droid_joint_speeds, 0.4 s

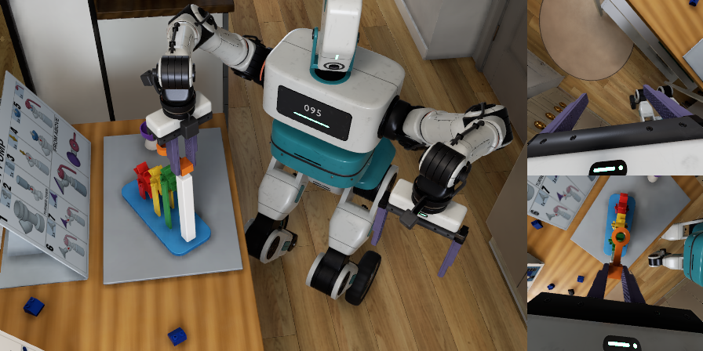R joints 138 9 -123 47 139 -108 142, 508 -136 292, 0 0 -100, -94 35 0, 29. L joints -32 146 46 55 130 -112 10, 473 372 305, 0 0 -100, 0 -100 0, 128. Torso joints 195. Base. Camera 1254 446 1352, -58 -30 -76, -50 86 4

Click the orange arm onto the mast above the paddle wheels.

[0.00, 0.12, 0.01, 0.29, -0.03, 0.17, 0.09, 1.00, 0.00, 0.00, 0.00, 0.00, 0.00, 0.00, 0.00, 0.00, 0.000, 0.000, 0.000, 0.000]
